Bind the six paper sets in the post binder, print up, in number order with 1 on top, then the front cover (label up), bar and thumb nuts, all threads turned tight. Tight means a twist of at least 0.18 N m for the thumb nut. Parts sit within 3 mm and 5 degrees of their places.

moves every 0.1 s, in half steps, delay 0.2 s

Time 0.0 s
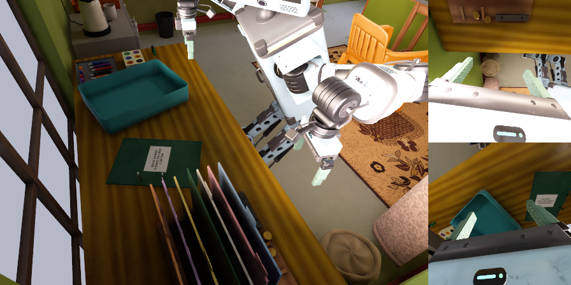C547 R477628487500600501518501402110e482586562 L565638354500600500481500598110e630596392

hold
R500494500e496504498 L500496500
R500482500e491508496 L500484500e502480503
R503466501e490502494 L500468500e504462502
R503452501499500503500e493490492 L503454501499500503500e505452502
R502440499e500478491 L503444501e507450501
R502446499e504474491 L503446501e505452497
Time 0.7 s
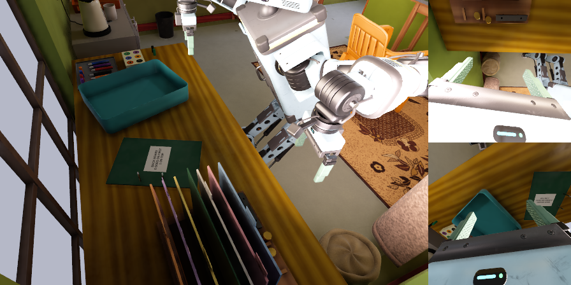C547 R478624487500600501518501402110e481587561 L565634354500600500481500598110e630592392

R501454502e506470494 L500456500e503456494
R500460500e508468498 L500462500e505460493
R500460500e510468497 L500462500e507460492
R500460500499500503500e512466498 L500460500e508460491
R500460500e515464498 L500458500e508458491
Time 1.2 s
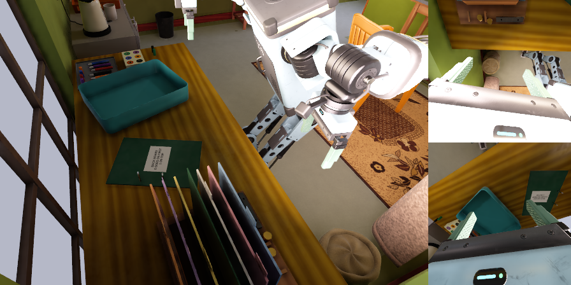C547 R478608487498600500518501402110e482579560 L565620355499600500481500598110e632579391

R500462500500500500500e516468496 L500460500e507460489
R498470501501500497500e518474495 L498468501e506462485
R496486500501500497500e517482497 L496482500e504468482
R495504498501500497500e507500496 L495496498501500497500e498480488
R496510498501500497500
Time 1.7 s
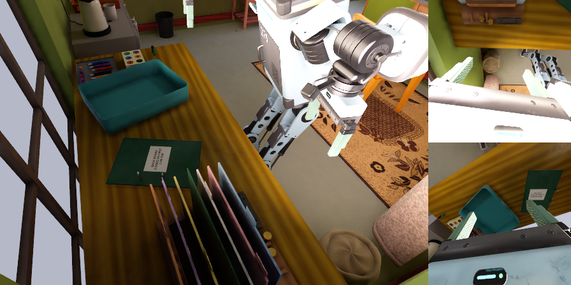C547 R478598487498600500518501402110e486570559 L565609355499600500481500598110e633568388

hold
hold
hold
L503498501 B501500501
B506503510
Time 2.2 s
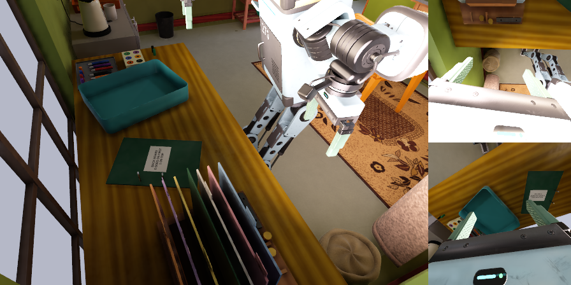C547 R477599487500600501518501402110e487571558 L565610354500600500481500598110e633566386

B516508526
B527513544
B535517556
B538519561
B537519560
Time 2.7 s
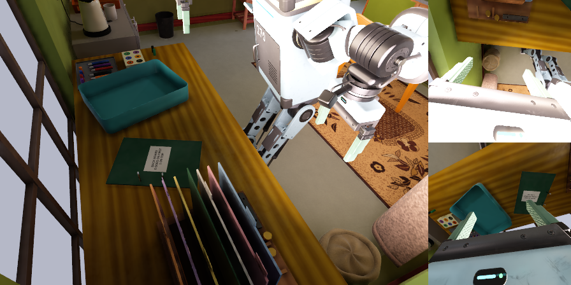C547 R473599472500600500528501404110e478570547 L573609349500600500472500596110e637566386

R503498501 B532516552
B523511538
B512506520
hold
hold
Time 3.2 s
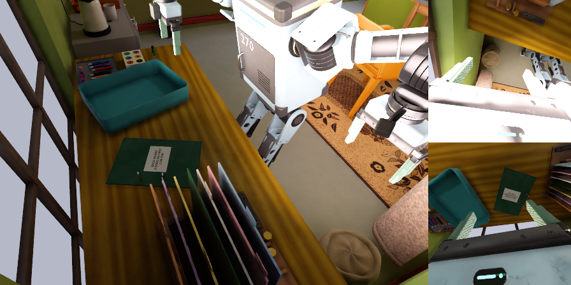C547 R467600439500600501545501411110e458570513 L588610336500600500455500589110e645566387

hold
hold
hold
hold
hold
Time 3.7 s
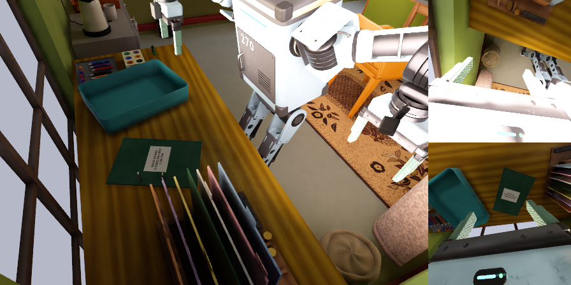C547 R468599440500600501545501411110e457570511 L589609337500600500454500589110e646566387

hold
R500500500 L500500500 E491502
E470506
E449509
E443510
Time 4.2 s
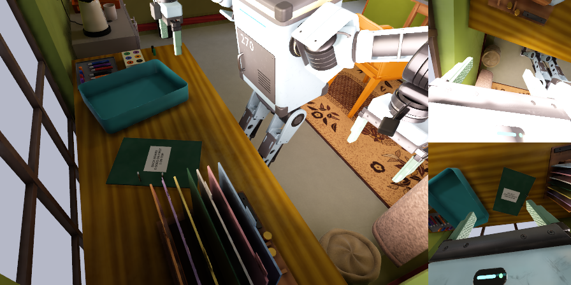C547 R468599440500600501545501411110e457570511 L589609337500600500454500589110e646566387

E457508
hold
hold
hold
hold
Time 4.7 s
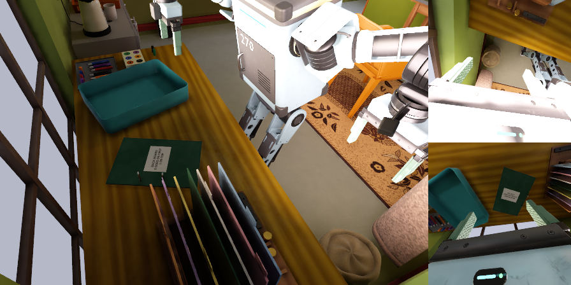C547 R468599440500600501545501411110e457571511 L589609337500600500454500589110e646566387

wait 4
L497504499501496502500
L495508496502494504500e501514493
L492512493502490504500e503524489
L487518493503486505500e501528484
L485522492503484505500e499532480
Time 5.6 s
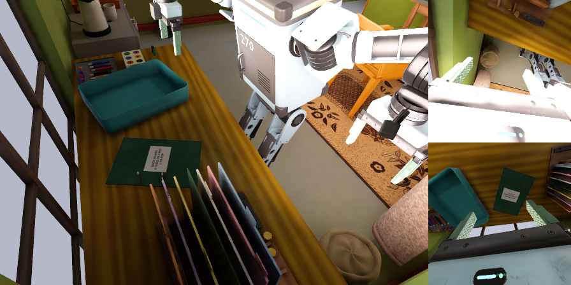C547 R468599440500600501545501411110e457571511 L588611336499600501452499588110e646567386

L478524489504482507500e495538478
L471526488505478509500e493544474
L465526489506476508500e488546468
L460524487506474508500e482546466
L450526486505472506500e477548465
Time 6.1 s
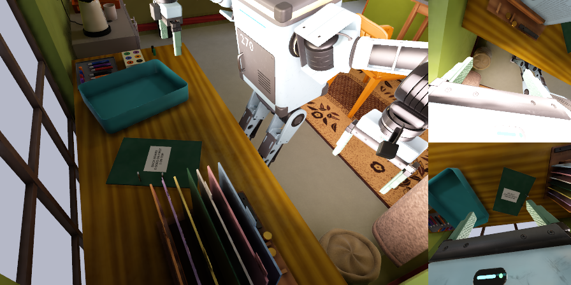C547 R468599440500600501545501411110e457571511 L582617334492600504437492577110e645576381

L441524486504470507500e468548460
L433516488504470507500e464544460
L426512489505470506500e453540457
L417506492505470504500e446534456
L402498497505470504500e436526455
